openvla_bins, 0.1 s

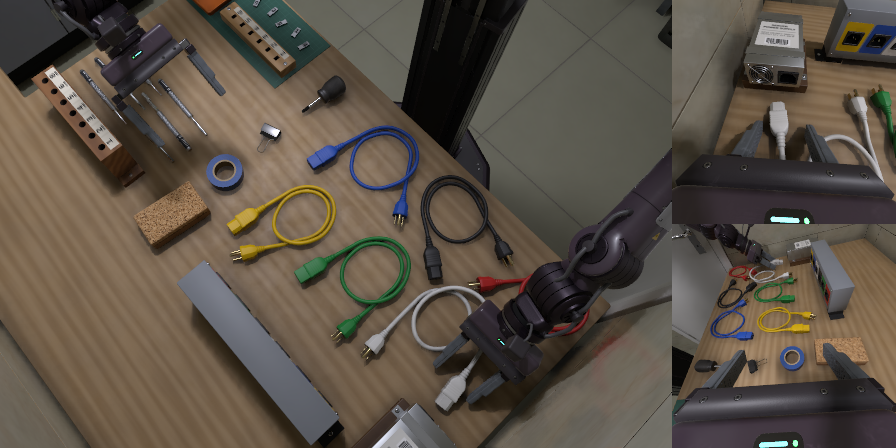R -226 -168 827, 58 71 41, -74 67 -11, 110. L 187 235 831, -55 69 48, -67 -70 24, 60. Camera 880, 0 -31 -95

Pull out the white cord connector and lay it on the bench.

128 128 128 128 128 128 255 130 124 122 128 128 128 140
